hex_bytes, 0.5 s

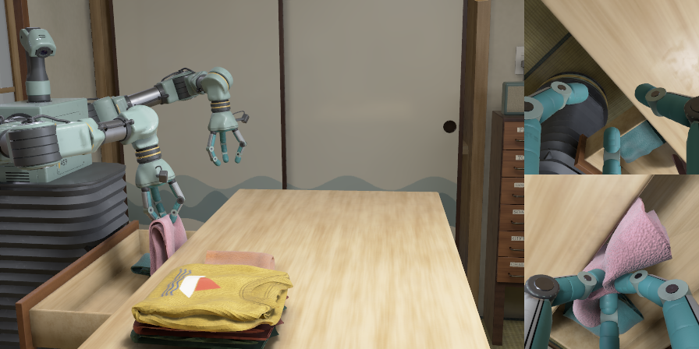R -244 407 1477, 21 98 -4, -97 21 9, 8, tips 0 -14 144, 6 8 143, -12 3 144. L -118 342 1922, 8 100 -2, 93 -9 -34, 52, tips 0 34 146, 29 -17 147, -29 -17 147. Base. Camera 1290, -1 20 98, 100 3 0

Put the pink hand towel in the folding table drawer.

7F686099F86B803805F51800800800800800800800800800800800800800800800A26800800800800800800800800800800800800
